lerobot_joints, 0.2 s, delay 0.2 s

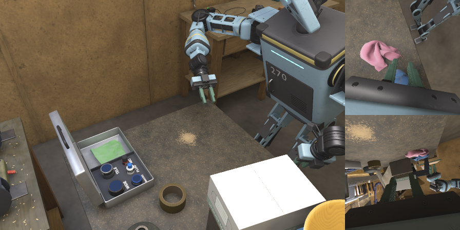R joints 105 71 -104 128 124 -16 126, 421 -139 172, 27 86 -42, -95 30 0, 32. L joints 116 85 -101 132 -77 71 -81, 329 303 141, -7 -37 -93, -84 52 -15, 26. Torso joints 437. Base. Camera 1054 643 930, -38 -66 -65, -87 50 0
{"right_j1.pos": 105.5, "right_j2.pos": 70.8, "right_j3.pos": -103.9, "right_j4.pos": 127.6, "right_j5.pos": 124.2, "right_j6.pos": -16.2, "right_j7.pos": 126.1, "right_grip.pos": 29, "left_j1.pos": 116.4, "left_j2.pos": 85.0, "left_j3.pos": -101.3, "left_j4.pos": 131.5, "left_j5.pos": -76.6, "left_j6.pos": 71.3, "left_j7.pos": -80.6, "left_grip.pos": 23, "t1.pos": 437.5, "forward.pos": 0.0, "left.pos": 0.0, "turn_left.pos": 0.0}

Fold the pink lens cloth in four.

{"right_j1.pos": 105.5, "right_j2.pos": 70.8, "right_j3.pos": -103.9, "right_j4.pos": 127.5, "right_j5.pos": 124.3, "right_j6.pos": -16.2, "right_j7.pos": 126.1, "right_grip.pos": 29, "left_j1.pos": 112.6, "left_j2.pos": 87.7, "left_j3.pos": -102.9, "left_j4.pos": 130.7, "left_j5.pos": -76.6, "left_j6.pos": 64.2, "left_j7.pos": -72.7, "left_grip.pos": 23, "t1.pos": 437.5, "forward.pos": 0.0, "left.pos": -0.1, "turn_left.pos": 0.0}
